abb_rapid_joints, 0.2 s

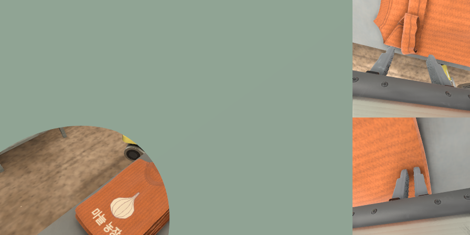R joints 126 15 -122 108 -60 62 110, 377 -36 25, 0 1 -100, -57 -82 -1, 12. L joints 116 48 -99 111 -75 96 27, 406 200 103, 5 7 -100, -57 -82 -9, 64. Torso joints 241. Base. Camera 311 -1092 750, -14 82 -56, 99 12 -8
T_ROB_R: MoveAbsJ [125.9,15.3,-122.0,107.9,-60.0,62.3,109.9], vmax, fine, tool0;
T_ROB_R: g_MoveTo 11.9;
T_ROB_L: MoveAbsJ [115.7,47.8,-98.7,110.8,-75.1,96.1,27.2], vmax, fine, tool0;
T_ROB_L: g_MoveTo 64.3;
Set_torso [241.3];
Set_base [0.0,0.0,0.0];

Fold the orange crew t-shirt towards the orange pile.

T_ROB_R: MoveAbsJ [124.7,14.9,-122.9,108.1,-61.3,60.9,110.5], vmax, fine, tool0;
T_ROB_L: MoveAbsJ [115.6,47.8,-98.7,110.7,-75.2,96.0,27.2], vmax, fine, tool0;
